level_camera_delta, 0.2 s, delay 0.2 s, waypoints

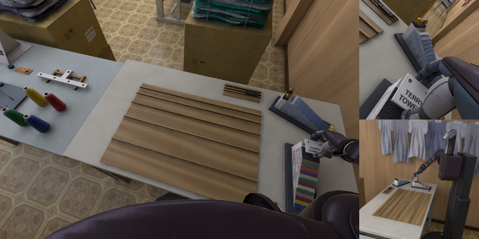R 473 545 200, 1 100 0, 31 0 95, 48, tips 12 8 105, 20 68 106, 5 69 105, -9 36 47, -18 35 43. Base. Head -3 60. Camera 1426, 0 87 50, 100 0 0

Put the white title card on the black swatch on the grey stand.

R500502500500500500485t500508499i499495499m500495500r500499501l500500500 B500500501 E503499
